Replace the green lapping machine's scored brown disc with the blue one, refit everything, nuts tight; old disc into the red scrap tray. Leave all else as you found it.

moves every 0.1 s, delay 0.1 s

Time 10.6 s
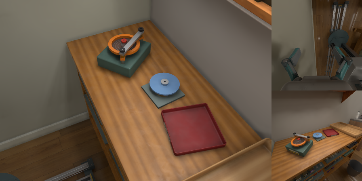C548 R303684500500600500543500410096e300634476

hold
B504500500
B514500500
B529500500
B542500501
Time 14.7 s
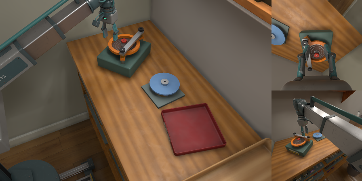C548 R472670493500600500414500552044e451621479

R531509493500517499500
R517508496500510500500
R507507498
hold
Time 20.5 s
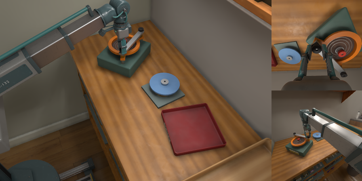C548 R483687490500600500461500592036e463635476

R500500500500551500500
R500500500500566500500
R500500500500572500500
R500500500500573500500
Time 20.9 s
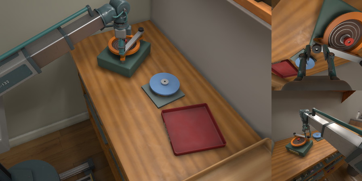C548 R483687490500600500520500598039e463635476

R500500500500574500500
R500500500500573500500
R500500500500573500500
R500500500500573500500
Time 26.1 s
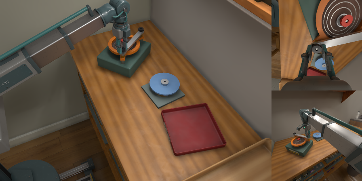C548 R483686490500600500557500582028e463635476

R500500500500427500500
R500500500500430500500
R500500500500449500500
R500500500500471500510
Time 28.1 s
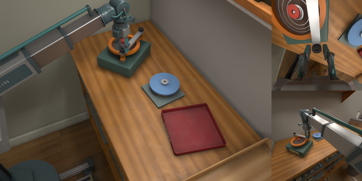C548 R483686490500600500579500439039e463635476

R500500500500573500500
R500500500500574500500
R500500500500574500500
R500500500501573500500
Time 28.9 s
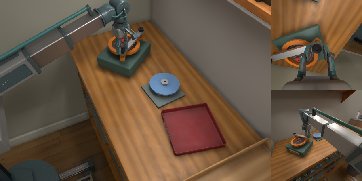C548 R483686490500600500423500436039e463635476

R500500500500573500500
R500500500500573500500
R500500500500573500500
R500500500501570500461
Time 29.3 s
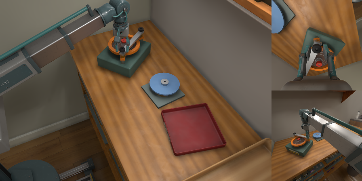C548 R483686490500600500402500520039e463635476

R500500500501549500500
R500500500500525500500
hold
hold
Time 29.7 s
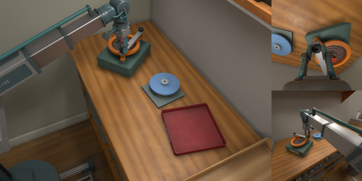C548 R483686490500600500427500568029e463635476

hold
hold
hold
R500500500500475500500
R500500500500450500500
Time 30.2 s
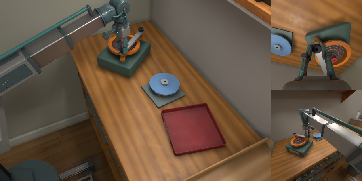C548 R483686490500600500426500567028e463635476

R500500500500432500500
R500500500500428500500
R500500500500427500500
R500500500500426500500
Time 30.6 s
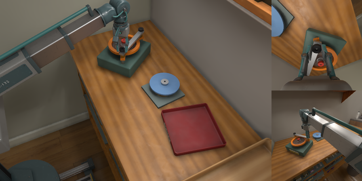C548 R483686490500600500400500495028e463635476

R500500500500426500500
R500500500500426500500
R500500500500427500500
R500500500500427500500
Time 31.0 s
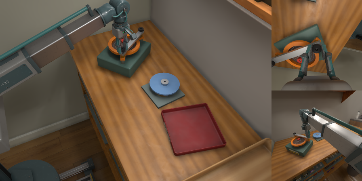C548 R483686490500600500433500425028e463635476

R500500500500427500500
R500500500500426500500
R500500500500426500500
R500500500500426500500
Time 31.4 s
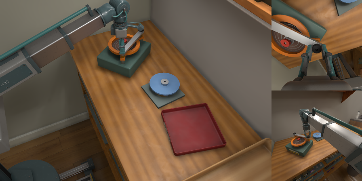C548 R483686490500600500517500401028e463634476

R500500500500427500500
R500500500500427500500
R500500500500427500500
R500500501500426500500
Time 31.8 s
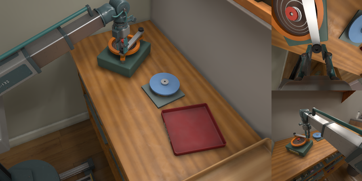C548 R483686490500600500587500452028e463634476

R500500501500426500500
R500500501500426500500
R500500500500427500500
R500500500500427500500
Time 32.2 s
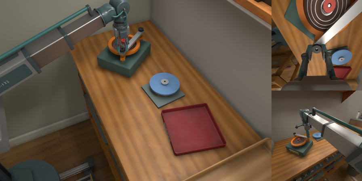C548 R483686490500600500592500539028e463634476

R500499500500427500500
R500499500500426500500
R500498500500426500500
R500498500500431500500
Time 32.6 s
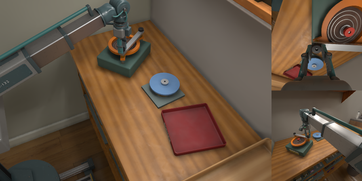C548 R483686490500600500527500596028e463634476

R500498500500452500500
R500499500500475499500
R500500500
hold
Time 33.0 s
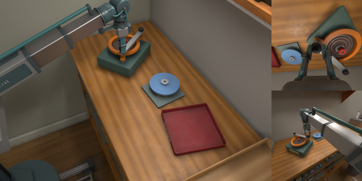C548 R483685490500600500464500593028e463634476

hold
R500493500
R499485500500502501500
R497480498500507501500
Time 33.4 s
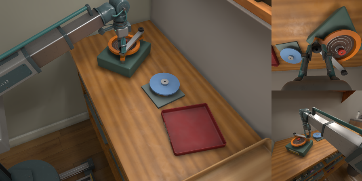C548 R483684490501600500463500593028e463632476

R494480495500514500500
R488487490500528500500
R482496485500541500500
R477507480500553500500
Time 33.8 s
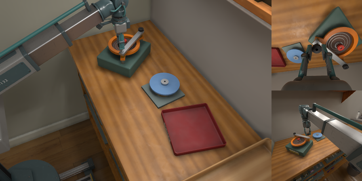C548 R481678488500600500478500598030e461628475

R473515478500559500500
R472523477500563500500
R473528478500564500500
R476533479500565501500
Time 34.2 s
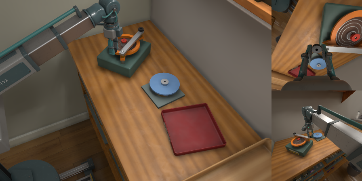C548 R472682481500600500545500589029e452632468

R478535481500565501500
R480537483500564500500
R482538485500564500500
R485540487500565500500
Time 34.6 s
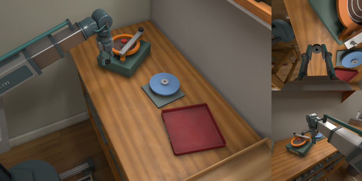C548 R464695474500600500595500531028e444643461

R487541489500565500500
R490542492500561500500
R492540494500556500500
R495536496500544500500
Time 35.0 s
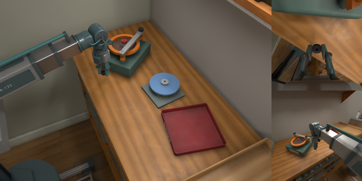C548 R459709470500600500589500455028e438655456

R497531498500531501500
R499524499500516500500
R500517500500507500500
R500512500
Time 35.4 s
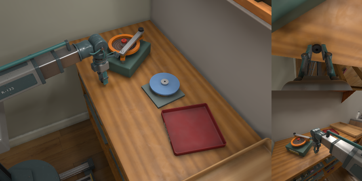C548 R458721469500600500562500421028e437665455

R500508500
R500506500
hold
R500502500
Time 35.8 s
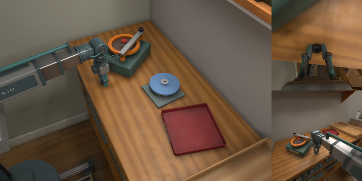C548 R458725469500600500560500420028e437668455

hold
hold
R500500500
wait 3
R500500500500500500513
hold
hold
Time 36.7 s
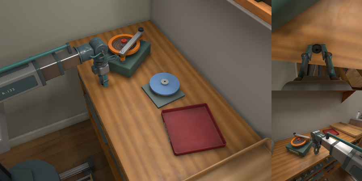C548 R458725469500600500560500420029e437668455

hold
hold
hold
R500490500
R500478501500501500500
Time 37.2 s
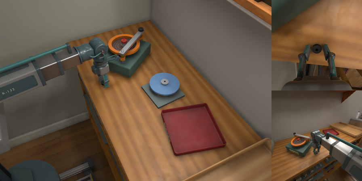C548 R458725469500600500560500420042e437668455

R503459504500506500503
R506445508500513500500
R513438516500527500500
R518438525500541500500
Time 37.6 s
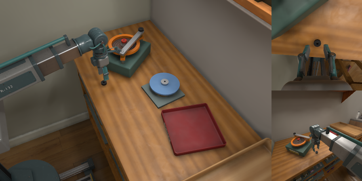C548 R460707472500600500548500412045e439653458

R525442535500553500500
R531448541500560500500
R535455547500563501500
R538461551500564501500
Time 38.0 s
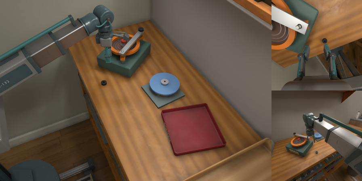C548 R468690483500600500491500400045e446640467

R540467554500564500500
R541472555500564500500
R541477556500564500500
R542482557500564500500
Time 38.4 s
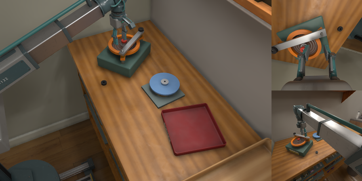C548 R482678502500600500423500436045e461628485

R543488558500565499500
R543493559500564499500
R541501555501561499500
R537507549501556499500
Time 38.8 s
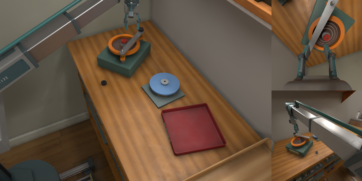C548 R500674525500600500402500518045e481623509

R526513535501545500500
R516515523500532500500
R507514511500518500500
R503510504
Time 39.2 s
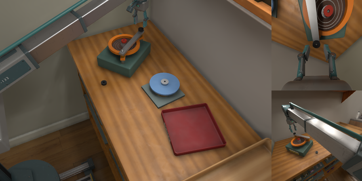C548 R507678534500600500418500557045e488626518

hold
R500502499
hold
hold
hold
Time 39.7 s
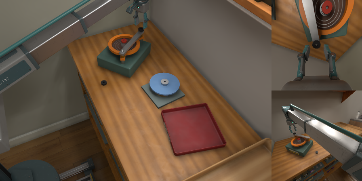C548 R507680535500600500420500560045e488628519

R500511500
R500520499
R500520499
R501512500500500500460
R500505500500500500460
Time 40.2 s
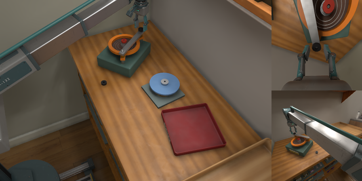C548 R507685534500600500420500560045e488633519

R500502500500500500460
hold
R500500500500500500463
hold
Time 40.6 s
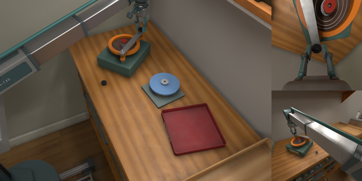C548 R507687534500600500420500560029e488634519

hold
hold
hold
hold
R500500500500492500500
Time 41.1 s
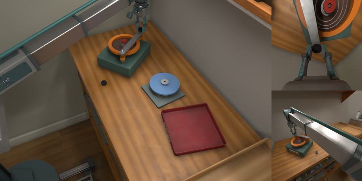C548 R507687534500600500420500560029e488634519

R500500500500481500500
R500500500500461500500
R500500500500445500500
R500500500500434500500
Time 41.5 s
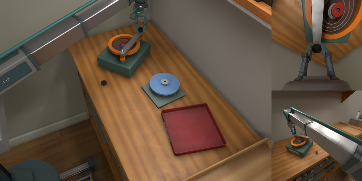C548 R507686534500600500403500525029e488634519

R500500500500430500500
R500500500500428500500
R500500500500428500500
R500500500500428500500
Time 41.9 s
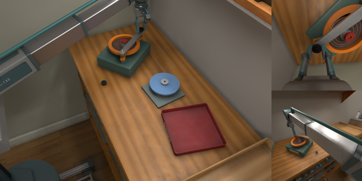C548 R507686534500600500413500451029e488634519

R500500500500429500500
R500500500500429500500
R500500500500429500500
R500500500500428500500
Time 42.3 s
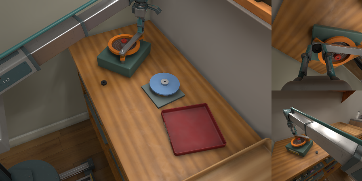C548 R507686534500600500481500402029e488634519

R500500500500428500500
R500500500500428500500
R500500500500429500500
R500500500500429500500
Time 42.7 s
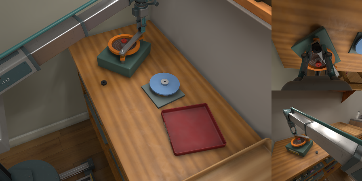C548 R507686534500600500571500430029e489634519

R500500500500428500500
R500500500500428500500
R500500500500428500500
R500500500500429500500
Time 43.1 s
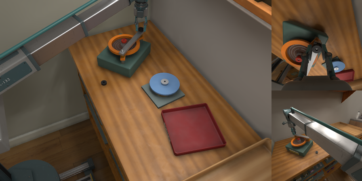C548 R507686534500600500600500499029e489634519

R500500500500429500500
R500500500500429500500
R500500500500428500500
R500500500500428500500
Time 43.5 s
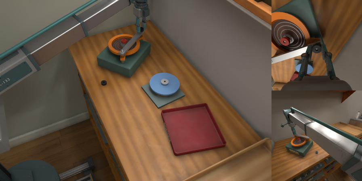C548 R507686534500600500565500576029e489634519

R500500500500428500500
R500500500500429500500
R500500500500432500500
R500500500500450500500
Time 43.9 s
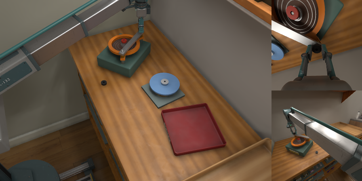C548 R507686534500600500484500599029e489634519

R500500500500472500510
R500500500500491500500
R500500500500505500500
R500500500500528500500
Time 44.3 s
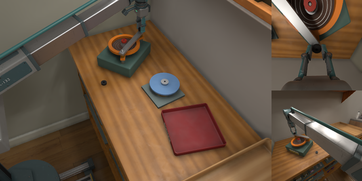C548 R507686534500600500452500588031e489634519

R500500500500551500500
R500500500500567500500
R500500500500572500500
R500500500500573500500
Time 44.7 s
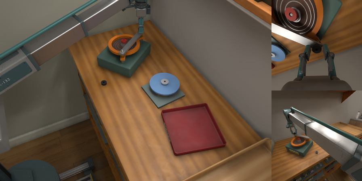C548 R507686534500600500521500598039e489634519

R500500500500573500500
R500500500500573500500
R500500500500573500500
R500500500500574500500
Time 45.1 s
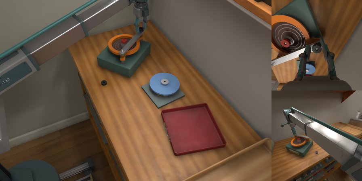C548 R507686534500600500584500554039e488634518

R500500500500574500500
R500500500500574500500
R500500500500573500500
R500500500500573500500
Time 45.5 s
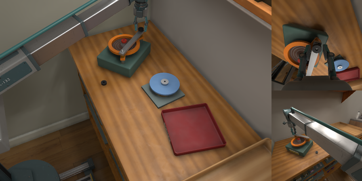C548 R507686534500600500595500468039e488634518

R500500500500573500500
R500500500500573500500
R500500500500574500500
R500500500500574500500
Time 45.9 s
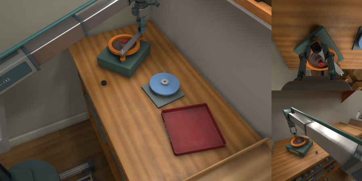C548 R507686534500600500534500406039e488634518

R500500500500574500500
R500500500500573500500
R500500500500573500500
R500500500500573500500
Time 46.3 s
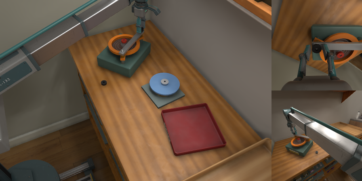C548 R507686534500600500447500415039e488634519

R500500500500573500500
R500500500500573500500
R500500500500574500500
R500500500500574499500
